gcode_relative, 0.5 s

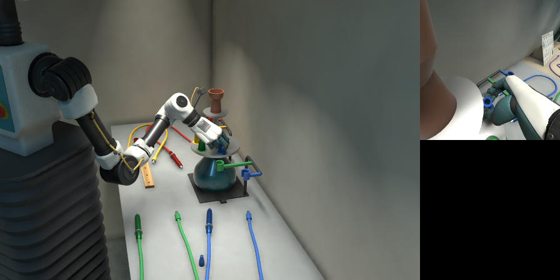R 472 -419 226, 52 -14 -84, -27 -96 0, 18, tips 15 30 124, 24 63 125, 7 62 125, -10 43 56, -22 42 51. Base. Camera -749 -1050 922, 78 44 -44, 49 -87 1

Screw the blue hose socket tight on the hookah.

G91 G1 X0.7 Y-1.8 Z0.1 A-0.2 B-0.3 C14.4 S25.5
M100 (thumb) -2.3 -24.0 6.3
M100 (index) 1.2 13.2 2.7
M100 (middle) 0.7 16.0 4.4
